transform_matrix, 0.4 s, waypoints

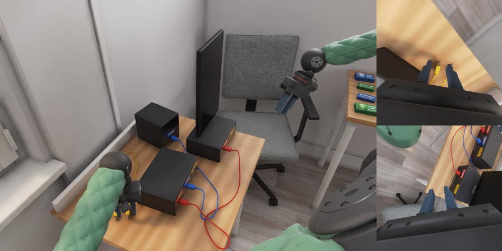R 570 -327 956, 8 50 -86, 34 80 50, 24. L 635 334 814, -1 1 -100, 51 86 0, 36. Base. Camera 89 499 1596, 62 -47 -63, -61 -79 -1
right matrix: -0.937 0.341 0.079 0.570 0.333 0.799 0.500 -0.327 0.108 0.495 -0.862 0.956; gripper: 0.024
left matrix: -0.861 0.509 -0.012 0.635 0.509 0.861 0.008 0.334 0.014 0.001 -1.000 0.814; gripper: 0.036
base: 0.000 0.000 0.000

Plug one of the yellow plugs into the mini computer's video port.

right matrix: -0.937 0.341 0.080 0.570 0.333 0.799 0.501 -0.327 0.107 0.496 -0.862 0.957
left matrix: -0.861 0.509 -0.005 0.634 0.509 0.861 0.010 0.337 0.009 0.006 -1.000 0.779; gripper: 0.021
